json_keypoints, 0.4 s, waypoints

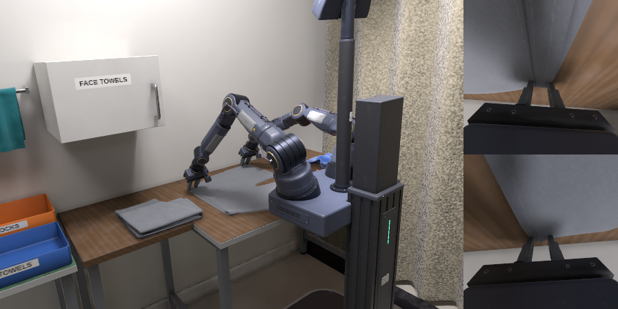R 787 -181 18, 53 -2 -84, 4 100 0, 29. L 684 239 18, 54 -2 -84, 3 100 0, 29. Base. Camera -787 1056 665, 77 -57 -28, -60 -80 -6
{"right": {"points": [722.8, -178.0, 119.3, 785.9, -205.0, 17.8, 788.0, -156.1, 17.9]}, "left": {"points": [619.6, 241.5, 119.3, 684.8, 263.7, 18.0, 683.1, 214.5, 18.1]}, "base": [0.0, 0.0, 0.000]}

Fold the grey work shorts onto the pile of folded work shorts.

{"right": {"points": [722.6, -178.3, 115.6, 785.5, -202.4, 13.9, 786.9, -158.7, 13.9]}, "left": {"points": [618.9, 241.3, 115.8, 684.1, 261.2, 14.6, 682.5, 216.7, 14.6]}, "base": [0.1, -0.1, 0.000]}
